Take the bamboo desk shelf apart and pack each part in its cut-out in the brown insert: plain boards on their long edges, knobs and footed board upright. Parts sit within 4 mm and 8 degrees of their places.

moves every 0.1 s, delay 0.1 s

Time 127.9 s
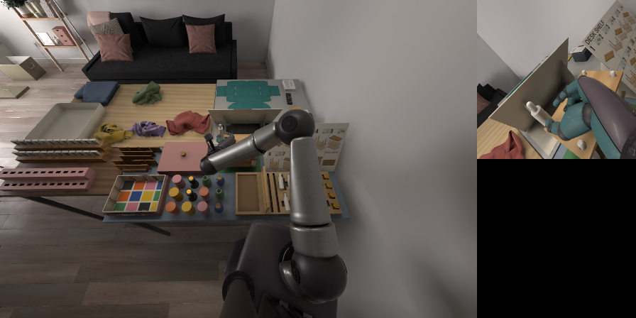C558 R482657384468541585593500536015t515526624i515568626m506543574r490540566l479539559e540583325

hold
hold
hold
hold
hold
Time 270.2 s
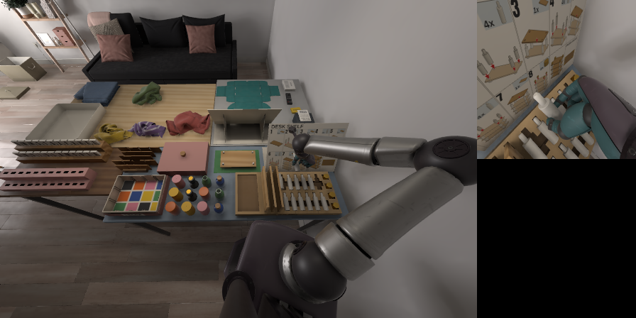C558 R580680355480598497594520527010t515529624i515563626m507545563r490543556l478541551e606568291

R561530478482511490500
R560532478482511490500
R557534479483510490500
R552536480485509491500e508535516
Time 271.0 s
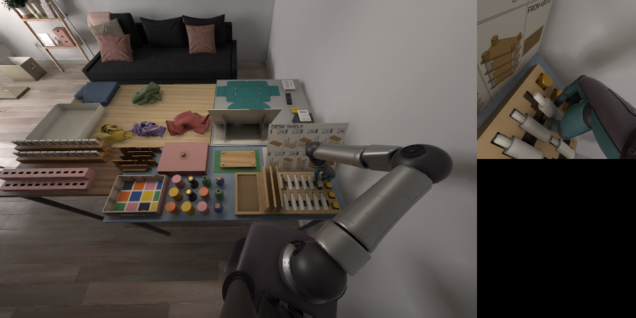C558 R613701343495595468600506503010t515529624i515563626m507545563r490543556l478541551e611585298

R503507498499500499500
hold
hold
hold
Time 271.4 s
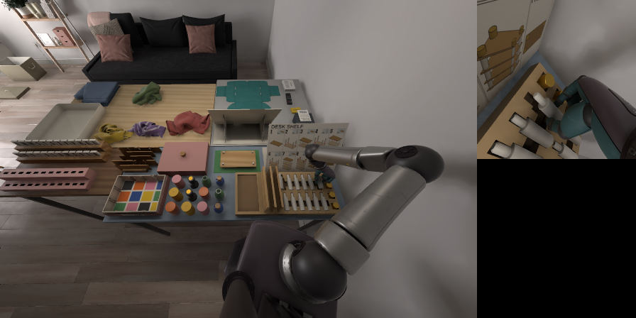C558 R614704342496594466600505502010t515529624i515563626m507545563r490543556l478541551e611588300

hold
hold
R499499499
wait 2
R499500499500501500500
R500502499
R500504499499502501500
R501505499
R500505498
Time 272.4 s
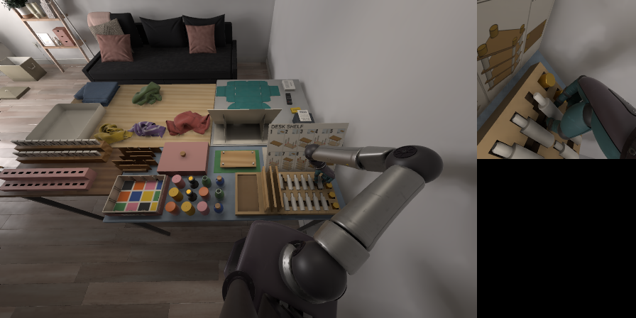C558 R614705342496594466600505501010t515529624i515563626m507545563r490543556l478541551e611589300

R500504497500500500500
R500505497
R500506498498500500500
R500507499495500500500
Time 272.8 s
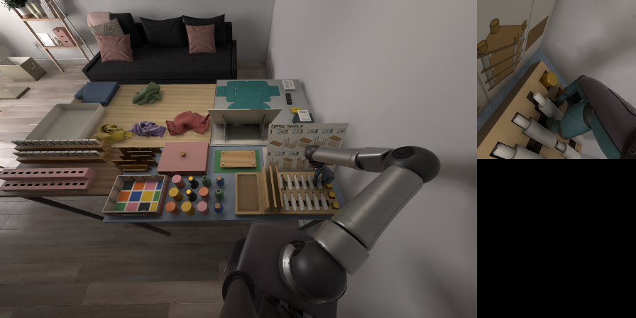C558 R614706342495594466600506500010t515529624i515563626m507545563r490543556l478541551e611590301

R499507501494500500500
R500506501494500500500
R499504500
hold
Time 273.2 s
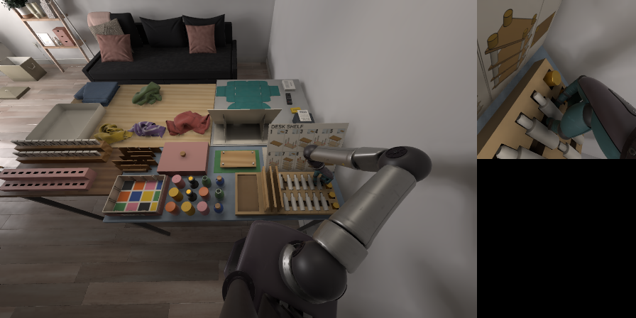C558 R614709342495592461600506500010t515529624i516563626m507545563r490543556l478541551e610593303

hold
hold
R499500500t501510498i501490497
R499498500t500503499i500497499
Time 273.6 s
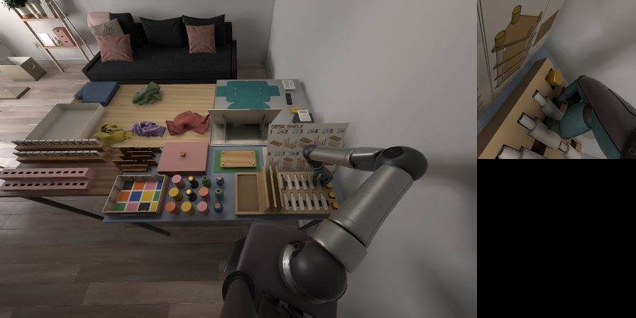C558 R614709342495591459600506500010t515529624i515563626m507545563r490543556l478541551e610594304

R500489502t500499500i500501500
R499477504500499500500t500497500i500503500
R495462509501497500500t500497500i500503500
R487452513501494500500
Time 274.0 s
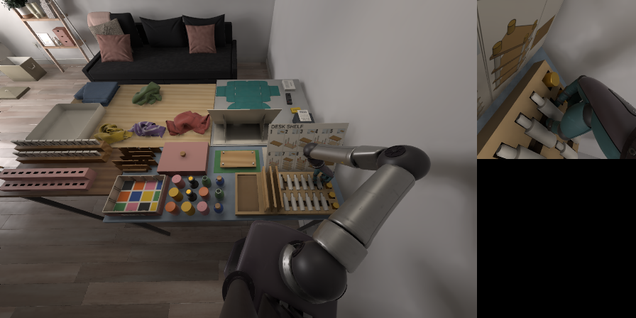C558 R614705343495591459600506501013t515527624i515565626m507545563r490543556l478541551e609592303

R474449517502489502500t500499500i500503500m500499503r500499502l500499501
R460452520504485503500i500501500m500499507r501497503l501497503
R448461521505480504500m500499508r500498506l501498505
R441470520506478504500m500498505r500499504l501499503e483478502
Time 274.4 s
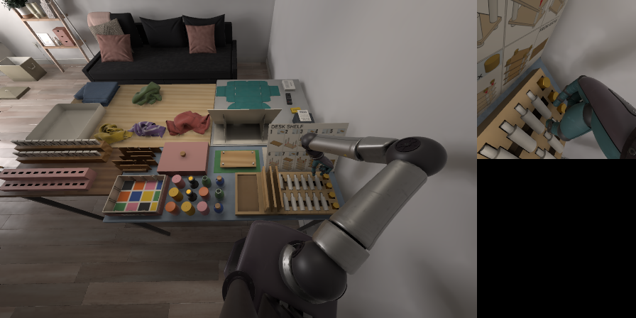C558 R605690348498592461599508513015t515526624i515568626m507544567r490540558l478539553e606581301

R438479519506476504500m500499504r500500503l500500502e484485505
R437486518506476504500m499500502r500500502l500501503
R436492517506476505500m499500502r500500502
R436495516506476505500m500501502r500500502l500501503
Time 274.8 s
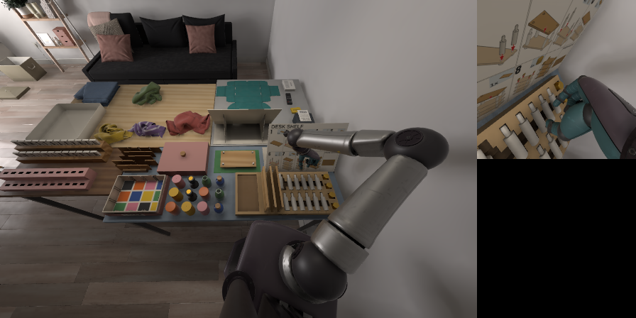C558 R586683355503595467592510538015t515526624i515568626m506543572r490540562l478539557e601575302

R436497516506475505500r500500502
R436497515506475505500r500500502l501500501
R437497515506476505500r500500502l501499501
R437497515506476505500e483504514
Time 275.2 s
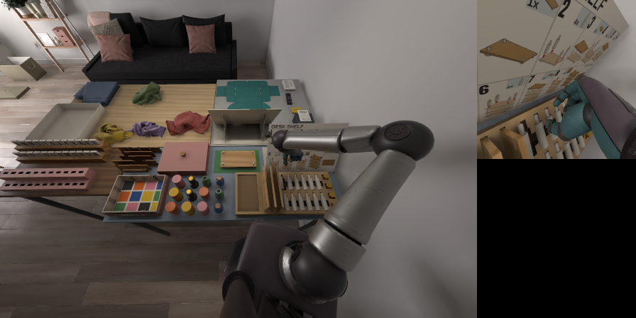C558 R566683361506597475577511562015t515526624i515568626m507543574r490540565l479540559e595574307

R437497515507476505500e485506514
R437498515507475505500
R437497515507475505500
R438498515506476505500
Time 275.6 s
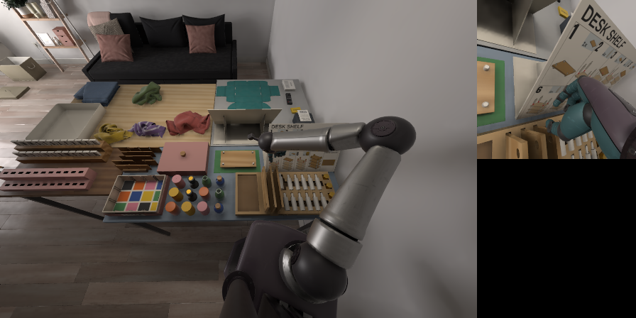C558 R546682366507598483557510581015t515525624i515568626m507543574r490540566l479539560e589575311

R438499515506476505500
R438501516506476505500e480513517
R438505517507475505500e480517518
R438511518507476505500e479523520
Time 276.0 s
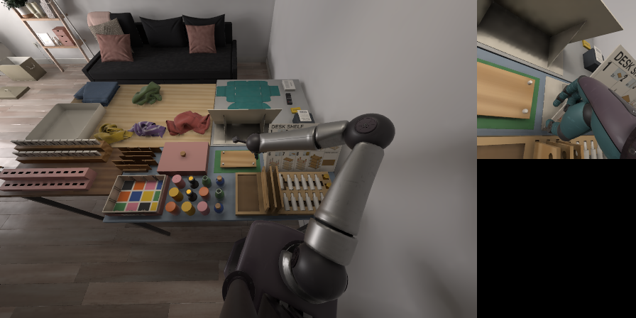C558 R526682372505599491533506594015t515525624i515568626m507543574r490540566l479539560e583577316

R440521519507476505500e477529522
R445531519506478504500e476536523
R455542518505482503500e478541522
R467548516504487503500e480545520
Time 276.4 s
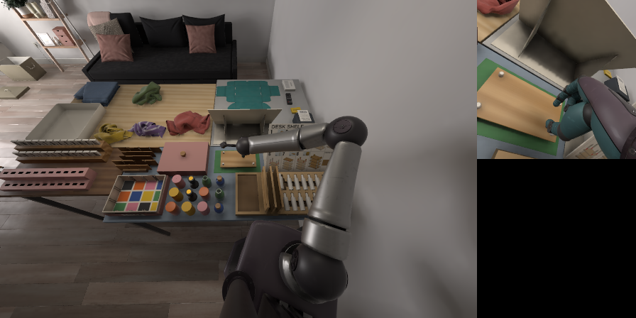C558 R509688378502600498510502599015t515526624i515568626m507543574r490540566l479539560e575585323

R481547513503492502500e486540515
R491540509e489534511
R497526505501498501500e494522506
Re497512503
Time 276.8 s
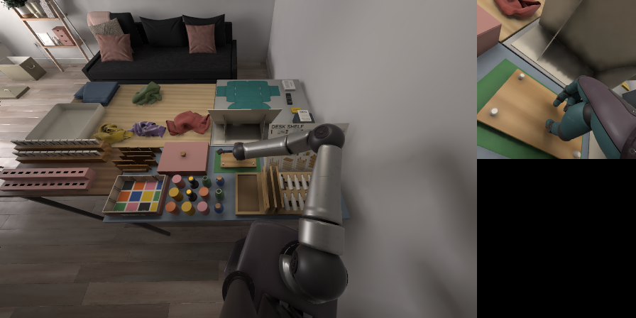C558 R500704383500600501498499600015t515526624i515568626m507543574r490540566l479539560e570598328

hold
R501501499
hold
hold
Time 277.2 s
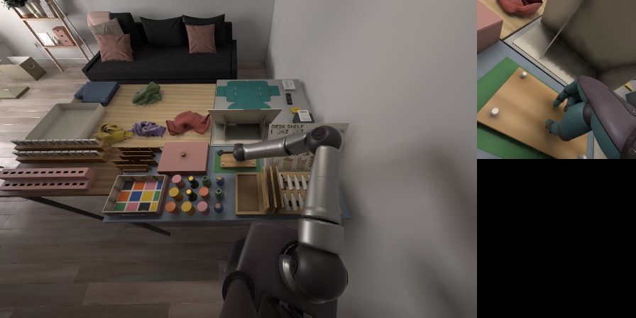C558 R500706383500600502498498600015t515526624i515568626m507543574r490540566l479539560e569601329

hold
hold
R501499498
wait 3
Rt500498501i500504500m499500502
Rt500484502i500520499m499503511r500500506l500500501
Rt500462498i501537495m497527535r498508527l500500515
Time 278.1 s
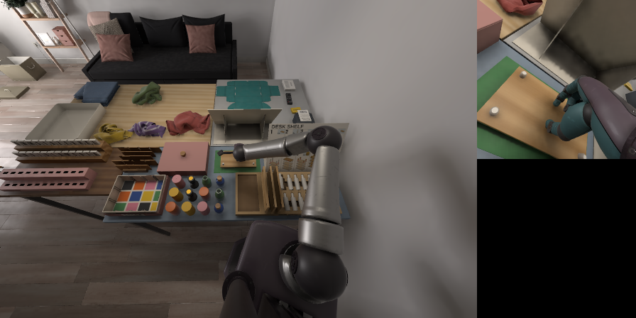C558 R500706383500600502498498600017t515524625i515570626m506543575r490540566l479539560e569601329

Rt500448486i503547487m497565538r495544548l497520540
Rt499455482i504539485m497579521r495580535l492562539
Rt498473484i505524488m500558502r495576514l489584509
Rt501489492i503513492m501527494r504551492l492566485
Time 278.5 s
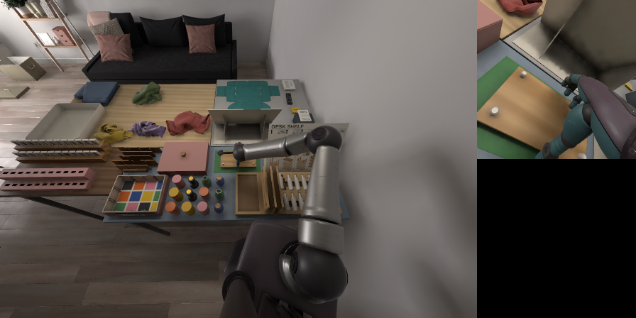C558 R500706383500600502498498600096t514470613i518621613m503612615r484596616l474576606e569601329

Rt501496495m501511495r503520491l498530480
Rr503509494l501508491
R501503499t500505504i500495504m500497503r501496504l503497503
R502511499t500504505m500496504r500496504
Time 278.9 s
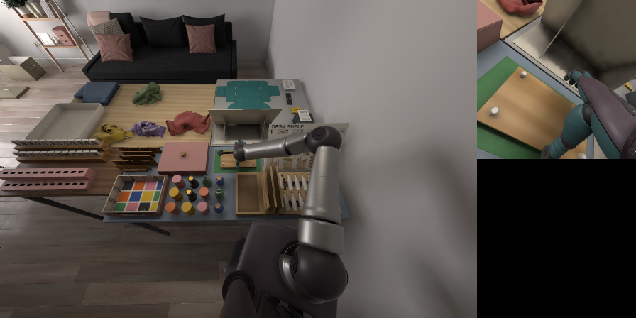C558 R500706383500600502498498600096t515464606i521629608m504629608r487629605l469624585e569601329

R502517499t500504504i500495504r500496504
R501520499t500503503i501496504m500496504r500496503
R500516499t500503502l500499501
Rt500503502
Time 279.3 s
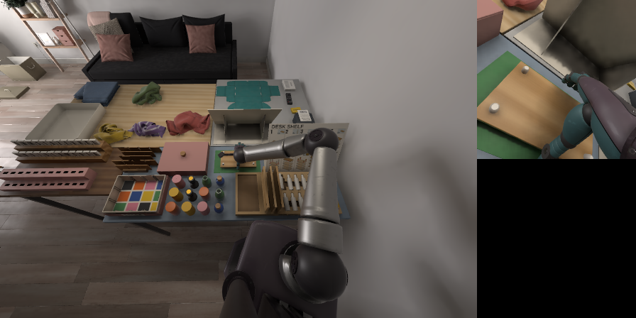C558 R500711383500600502498498600096t515469612i521623614m504624614r487623611l471619591e569604329

R501504499t500501500i500498501m500499500
Rt500503502i500497502m500498501
Rt500500501i500499500m500499500
Rt500503502i500498501m500499501
Rt500507503i500496501m500498501
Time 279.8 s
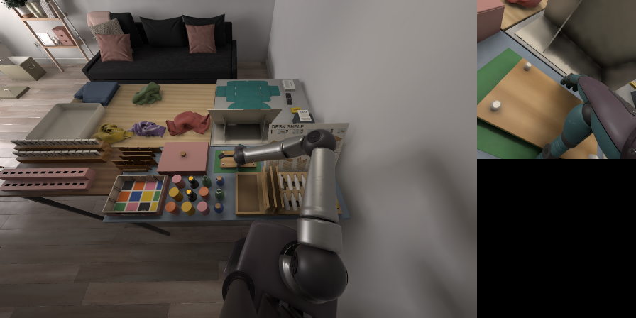C558 R500713383500600502498498600096t515472614i521619616m504621616r487622612l471618591e568606330

Rt500504502i500496503m500496503r500496503l501496504
Rt500503502m500496504
Rt500501501i500498502m500496503r500495503l500496504
Ri500496503m500496503r500495503l500495504
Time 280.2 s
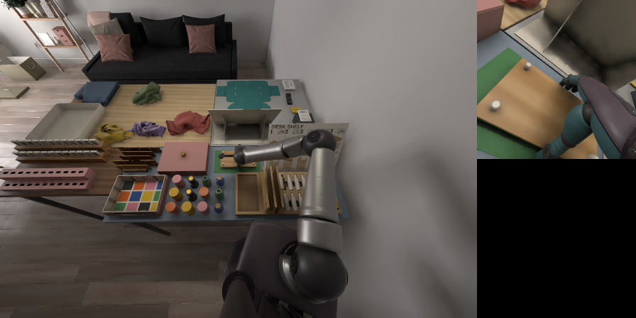C558 R500713383500600502498498600096t515477617i521616618m504617619r487618615l472615595e568606330

Rt500502501i500495503m500495503r500496503l500495504
Rt500502501i500497502m500495503r500496503l500495503
Rt500500501i500500499m500495503r500496503l500496503
Rt500498499i500501499m500495503r500495503l500496503
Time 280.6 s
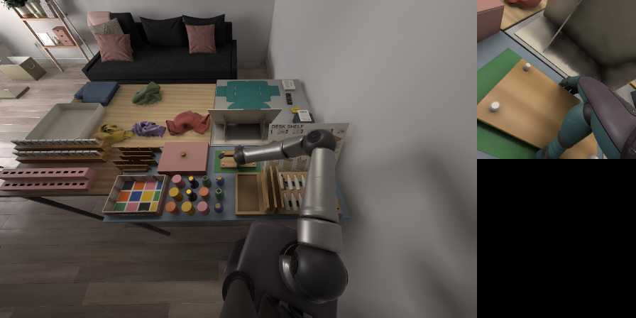C558 R500713383500600502498498600096t515478618i521613620m504612622r487613618l472608599e568606330

Rt500509503i500493503m500498500r500494503l500496503
Rt500520506i499487505m500496500
Rt500530507i499483505m500494500
Rt500527506m500492501r500494502
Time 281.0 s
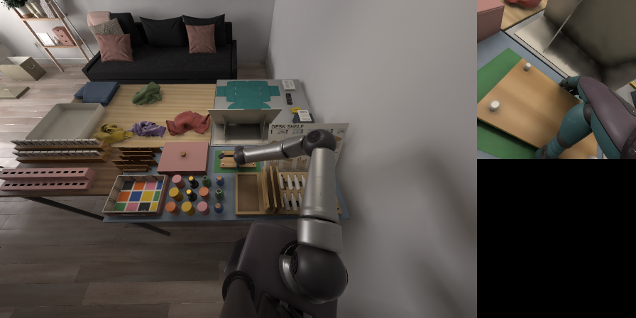C558 R500713383500600502498498600096t516480619i521612621m504611623r487611620l472604602e568606330

Rt499528506i500482506m501490502l500499501
Rt498526505i500481506m501489502r501492502
Rt497526505i500480506
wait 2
Rt497521504i500488504r501493502l500502499
